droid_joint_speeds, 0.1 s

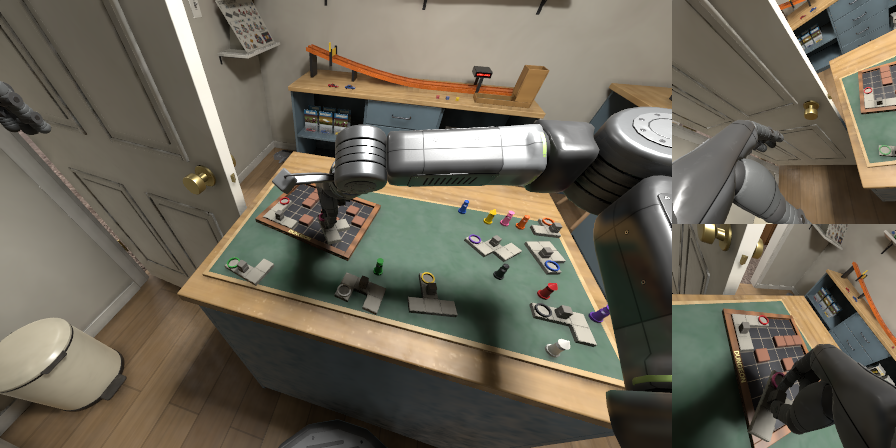R joints 110 31 -99 109 66 -72 76, 509 -52 960, -1 0 -100, 99 16 -1, 2, tips 15 36 124, 16 60 125, 7 45 62, -10 42 56, -22 42 51. L joints 120 65 -66 106 -92 104 -140, 427 325 1190, 0 0 -100, -100 0 0, 96, tips 15 12 123, 21 -106 124, 4 -106 125, -13 -107 122, -28 -104 102. Torso joints 237. Base. Camera 123 -10 1328, 70 -11 -70, -13 -99 1

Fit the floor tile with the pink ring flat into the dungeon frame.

[-0.02, -0.11, -0.03, -0.14, -0.11, -0.31, 0.50, 1.00, 0.000, 0.000, 0.000, 0.000, 0.000, 0.000, 0.000, 0.000, 0.000, 0.000, 0.000, 0.000, 0.000, 0.000, 0.000, 0.00, 0.00, 0.00, 0.00, 0.00, 0.00, 0.00, 0.00, 0.000, 0.000, 0.000, 0.000, 0.000, 0.000, 0.000, 0.000, 0.000, 0.000, 0.000, 0.000, 0.000, 0.000, 0.000, 0.000, 0.000, 0.000, 0.00]
